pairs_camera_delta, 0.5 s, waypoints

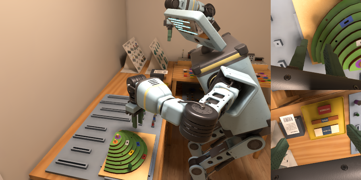R 235 -360 1217, 2 89 46, -23 45 -86, 110. L 11 158 845, 2 89 45, -63 36 -69, 31. Base. Camera 635, -2 -89 -46

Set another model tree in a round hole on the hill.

R: position x=+0 y=+0 z=+0 | L: position x=+27 y=-55 z=+151 rotation rx=+0.7 ry=+8.2 rz=+4.0 | base forward=+0 left=+0 turn_left=+0.0
